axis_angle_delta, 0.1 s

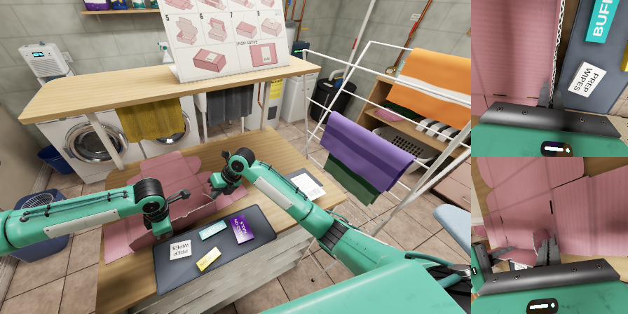R 561 -54 52, 10 51 -86, 24 -85 -47, 3. L 479 118 24, 0 0 -100, -99 -17 0, 4. Base. Camera 136 -22 636, 71 -20 -67, -27 -96 0

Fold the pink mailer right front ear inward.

right position: -1.5 2.5 -0.1; rotation: 0.97 0.13 0.22 6.7; gripper: 0.6
left position: -0.1 0.0 -0.1; rotation: -0.05 0.12 -0.99 0.5; gripper: 0.0
base: 0.0 0.0 0.0
